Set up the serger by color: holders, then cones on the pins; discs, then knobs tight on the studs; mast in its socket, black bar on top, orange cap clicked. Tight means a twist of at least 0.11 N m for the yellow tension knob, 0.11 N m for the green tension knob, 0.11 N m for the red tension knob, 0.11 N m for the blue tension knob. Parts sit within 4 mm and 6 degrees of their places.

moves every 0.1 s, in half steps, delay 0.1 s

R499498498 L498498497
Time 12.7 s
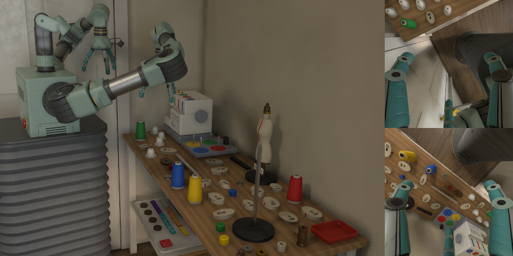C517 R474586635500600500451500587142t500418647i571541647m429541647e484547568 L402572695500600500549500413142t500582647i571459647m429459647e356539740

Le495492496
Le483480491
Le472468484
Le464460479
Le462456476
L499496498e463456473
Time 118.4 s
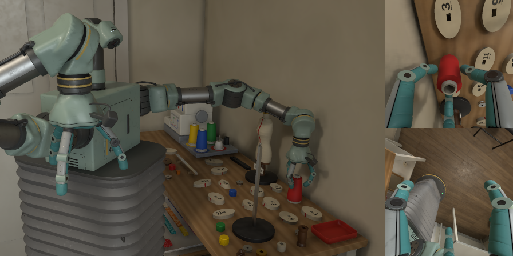C517 R449576422500600500408500461142t500418647i571541647m429541647e390553408 L603656588500600500432501426050t500533646i528484646m472484646e541579617

Lt500496500i496502500m504502500
Lt500496500i496502500m504502500
Lt500501500i499501500m504502500
Lt500496499i494504498m506504498
Lt500490496i487508494m513508494
Lt500484494i480511491m518511491
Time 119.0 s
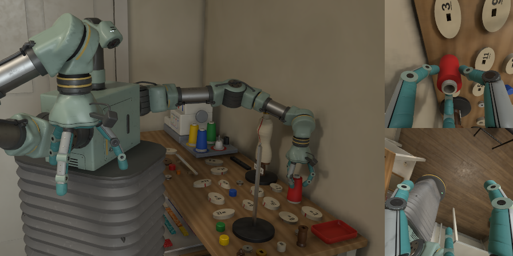C517 R449576422500600500408500461142t500418647i571541647m429541647e390553408 L603656588500600500432501426041t500529646i525486646m476486646e541579617

hold
L497484502i482510492
L497458502m517509492
L481436507500494500500
L453422514500486500500
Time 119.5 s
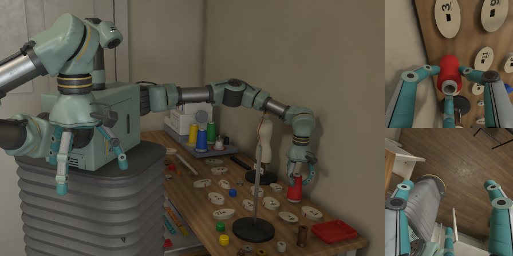C517 R449576422500600500408500461142t500418647i571541647m429541647e390553408 L603652588501600500433501426040t500529646i524486646m476486646e541576618

L419428525500480500500
L392442534500478500500
L378456538500478500500
L372466539500480500500
L369470539500480500500
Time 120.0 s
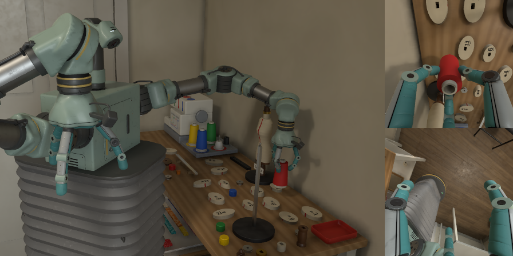C517 R449576423500600500408500461142t500418647i571541647m429541647e390553408 L584642593501600501443501418040t500529646i524486646m476486646e531568638

L369472539500480500500
L368474540499478503500e431496588
L369474539499478503500
L379476535499480503500
L394478529500484500500
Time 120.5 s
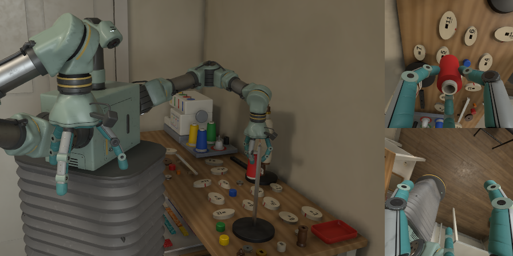C517 R449576422500600500408500461142t500418647i571541647m429541647e390553408 L560637601501600500455501411040t500529646i524486646m476486646e517567656

L422484521500488500500
hold
L478494506
hold
hold
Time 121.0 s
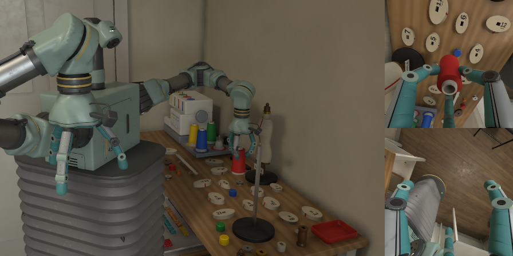C517 R449576422500600500408500461142t500418647i571541647m429541647e390553408 L550635603501600500460501408040t500529646i524486646m476486646e511569662

hold
hold
B499501505
B497503519
B493507538
B490510555
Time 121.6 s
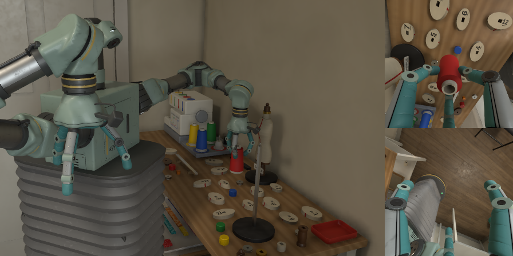C517 R455577424500600500410500456142t500418647i571541647m429541647e396553408 L546635610501600501464501407040t500529646i524486646m476486646e505569667

B488512563
B488511563
B490510553
B493507537
B497503517
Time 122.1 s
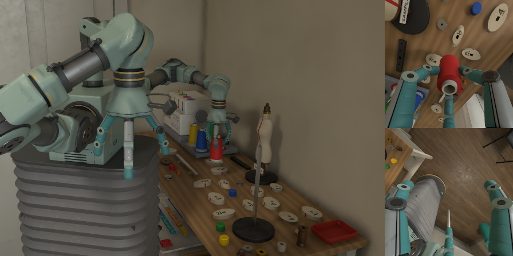C517 R473576441500600500420500440142t500418647i571541647m429541647e419552412 L528635640501600500483500402040t500529646i524486646m476486646e477569687

hold
hold
hold
hold
hold
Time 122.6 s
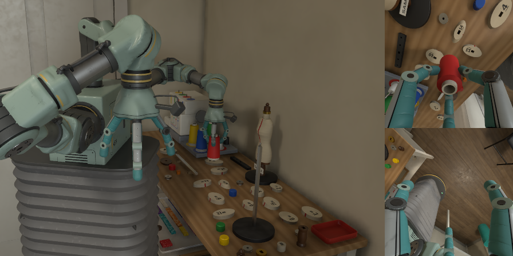C517 R474577440500600500420500440142t500418647i571541647m429541647e420553412 L528635640501600501483501401040t500529646i524486646m476486646e476569687

hold
hold
hold
L503494528500496500500
L508492563500490500500
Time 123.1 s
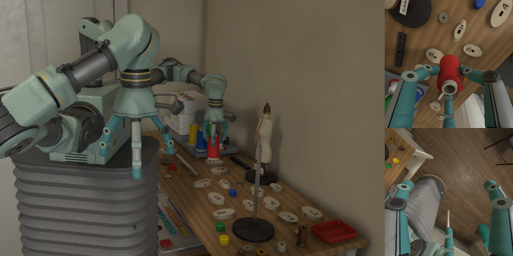C517 R474576440500600500420500440142t500418647i571541647m429541647e420553412 L528635640501600501483501401040t500529646i524486646m476486646e476569687

L513488604500484500500i483511492
L516488628500480500500
L518486643500478500500
L521486648500478500500
L521484648500478500500
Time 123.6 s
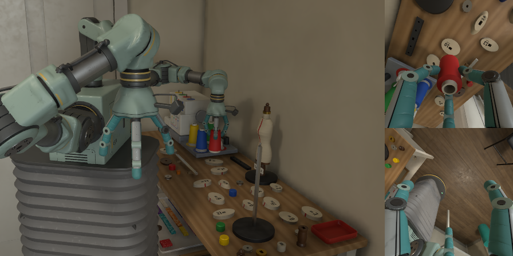C517 R474576440500600500420500440142t500418647i571541647m429541647e420553412 L532633663500600500496500400040t500529646i525487646m476486646e467574692

L521484648500478500500
L520484649500476500500
L520484649502476499500
L520486649502478499500
L519486645502478499500
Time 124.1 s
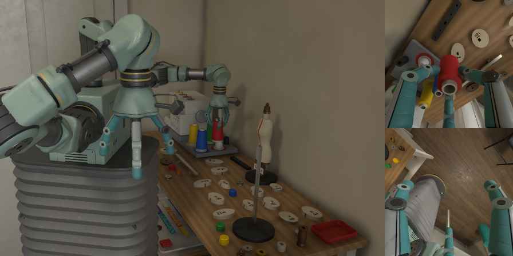C517 R474576440500600500420500440142t500418647i571541647m429541647e420553412 L536631692500600499511499401040t500529646i525487646m476486646e465575692

L519486629503480501500
L515486607502484499500
L510488571502490499500
L504492537502494499500
hold
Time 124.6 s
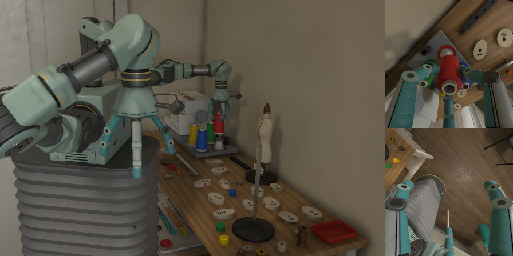C517 R474576440500600500420500440142t500418647i571541647m429541647e420553412 L539629712500600499521499402040t500529646i525487646m476486646e472573690

hold
hold
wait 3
L498496497
hold
hold
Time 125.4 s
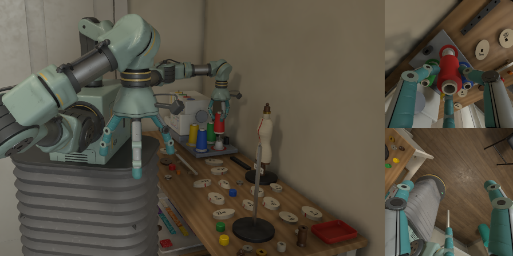C517 R474576440500600500420500440142t500418647i571541647m429541647e420553412 L539629712500600500522500402040t500529646i525487646m476486646e472572689

hold
L500512500
L503530501
L501552502
L500566500
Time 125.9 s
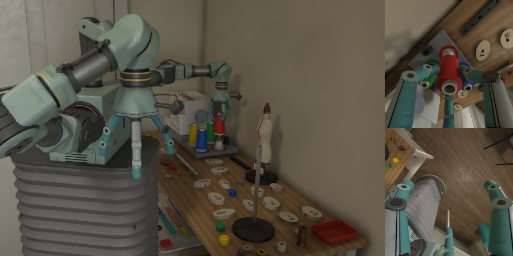C517 R474576440500600500420500440142t500418647i571541647m429541647e420553412 L540633712500600500522500402040t500529646i525487646m476486646e473574689

L497574499
L497576499i482510492m516510493
L497564499
L497548499
hold
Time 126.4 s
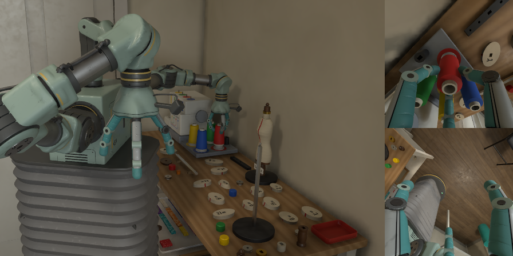C517 R474576440500600500420500440142t500418647i571541647m429541647e420553412 L540647712500600500522500402040t500529646i524486646m476487646e474578689

hold
L497500499
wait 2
Lt500489496i487508494m513507495
Lt500496499i495503499m504503499
Lt500501500i501500500m499500500
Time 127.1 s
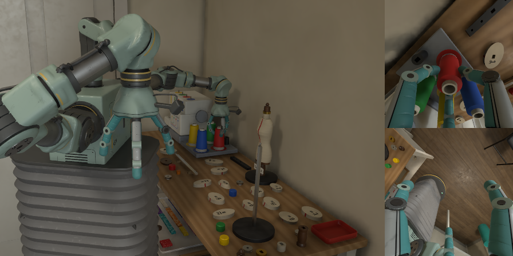C517 R474576440500600500420500440142t500418647i571541647m429541647e420553412 L540649712500600500522500402041t500529646i525486646m476486646e474579689

Lt500502500i502499500m498499500
Lt500503500i503498500m498498500
Lt500504500i503498500m497498500
Lt500506500i506496500m494496500
hold
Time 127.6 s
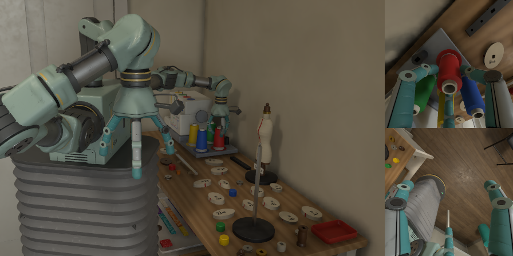C517 R474576440500600500420500440142t500418647i571541647m429541647e420553412 L540649712500600500522500402051t500535646i529483646m471484646e474579689

hold
hold
L499492498m499499500
L499468498
L497440495
L494416478500502500500
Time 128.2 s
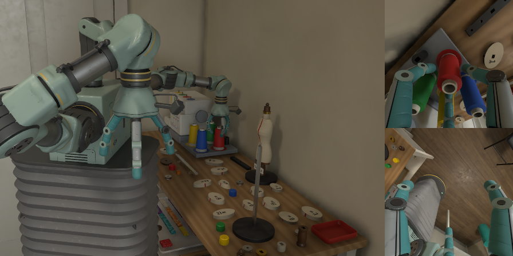C517 R474576440500600500420500440142t500418647i571541647m429541647e420553412 L540647712500600500522500402059t500537646i533481646m468481646e473578689

L488412453
L480436416500504500500
L473468385500504500500
L470496364500506500500
L469510355
